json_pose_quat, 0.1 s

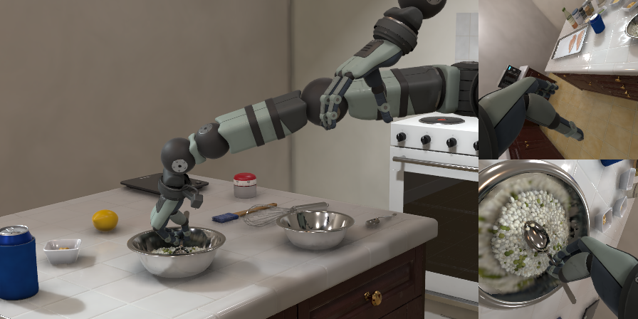R 614 -423 50, -56 -28 -78, 82 -33 -47, 0, tips 13 30 104, 17 43 104, 4 33 91, -10 47 102. L 460 62 354, 0 0 -100, -100 0 0, 81, tips 13 10 103, 18 -89 104, 3 -89 105, -11 -90 102. Camera 978 1110 531, -30 -93 -20, -95 31 -2
{"right": {"position": [0.614, -0.423, 0.050], "rotation": [0.062, -0.747, -0.577, 0.325], "gripper": 0.000, "thumb": [0.013, 0.030, 0.104], "index": [0.017, 0.043, 0.104], "middle": [0.004, 0.033, 0.091], "ring": [-0.010, 0.047, 0.102]}, "left": {"position": [0.460, 0.062, 0.354], "rotation": [0.000, 0.707, -0.707, -0.001], "gripper": 0.081, "thumb": [0.013, 0.010, 0.103], "index": [0.018, -0.089, 0.104], "middle": [0.003, -0.089, 0.105], "ring": [-0.011, -0.090, 0.102]}}

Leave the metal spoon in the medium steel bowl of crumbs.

{"right": {"position": [0.614, -0.423, 0.049], "thumb": [0.012, 0.025, 0.105], "index": [0.017, 0.044, 0.104], "middle": [0.004, 0.034, 0.092]}}
